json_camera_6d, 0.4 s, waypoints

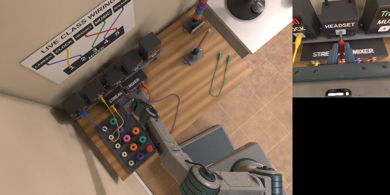R -104 -33 1095, -52 -54 67, 77 -63 10, 14. Camera 1206, 0 -15 -99
{"arm": {"position": [-0.104, -0.033, 1.095], "rotation": [-0.367, -0.563, -0.740, 0.772, -0.629, 0.096], "gripper": 0.014}}

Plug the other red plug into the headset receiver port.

{"arm": {"position": [-0.106, -0.037, 1.096], "rotation": [-0.367, -0.563, -0.740, 0.772, -0.629, 0.096], "gripper": 0.000}}
